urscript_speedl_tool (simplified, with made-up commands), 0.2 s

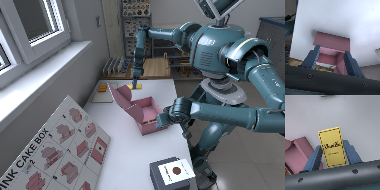R -75 521 933, -22 98 -1, -7 0 100, 51. L 77 513 552, -19 82 54, -94 0 -34, 57. Base. Camera 641, -2 54 84, 100 4 0

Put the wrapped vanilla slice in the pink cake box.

right: speedl(in_tool([-0.098, -0.207, -0.023, 0.19, -0.03, -0.88]), a=5)
right: rq_move(148)
left: speedl(in_tool([0.000, 0.000, 0.000, 0.00, 0.00, 0.00]), a=5)
left: rq_move(123)
set_base([0.000, 0.000, 0.00])
